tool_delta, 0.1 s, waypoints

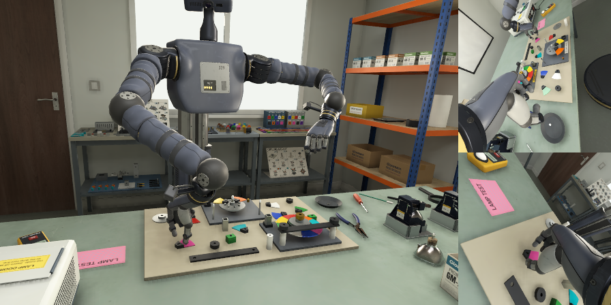R -116 401 680, 0 100 0, -72 0 69, 18, tips 15 23 125, 15 70 125, 6 43 74, -10 40 66, -22 39 59. L 317 256 1016, 0 100 0, 67 0 75, 17, tips 17 -25 106, 17 -69 108, 6 -44 74, -10 -40 66, -22 -39 60. Base. Camera 444, 1 24 97, 100 -3 0

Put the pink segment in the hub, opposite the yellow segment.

R499501506500500500499t500501499i500500500m500500500r500500500l500500500 L500500500500500501499t500500501i500501500m500500500r500501500l500500500 B500500500
